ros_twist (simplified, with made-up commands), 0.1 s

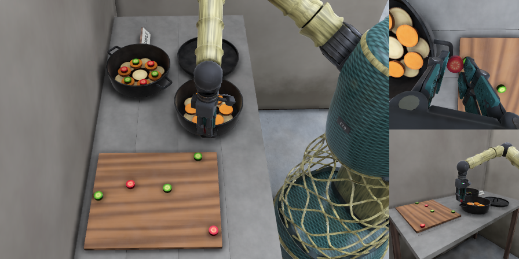R 594 -205 935, 1 0 -100, 65 76 1, 28. Base. Camera 993 575 1993, -26 -57 -78, -91 42 0

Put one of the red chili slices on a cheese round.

twist: {linear: {x: -0.174, y: -0.163, z: 0.000}, angular: {x: 0.02, y: 0.02, z: 0.11}}
gripper: {position: 0.028}
cmd_vel: {linear: {x: 0.000, y: 0.000}, angular: {z: 0.00}}
